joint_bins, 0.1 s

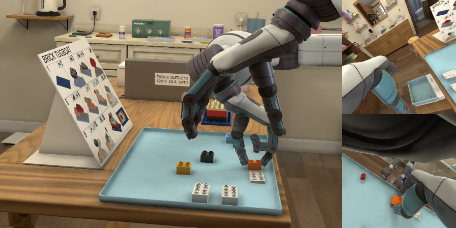R joints 122 12 -89 89 122 -103 -108, 588 110 31, -1 0 -100, -99 -17 1, 13, tips 22 34 153, 24 80 154, 9 54 91. L joints 105 98 -51 123 76 -78 46, 582 542 215, 0 0 -100, -94 -33 0, 119, tips 22 14 152, 30 -130 154, 6 -130 154. Torso joints 282. Base. Camera 458 1436 438, 24 -94 -23, -97 -26 4

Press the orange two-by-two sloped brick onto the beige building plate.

128 128 128 128 128 128 128 0 128 130 127 128 127 127 128 128 126 128 128 128 128 128 128 128 255 128 128 128 128 128 128 128 128 128 128 128 128 128
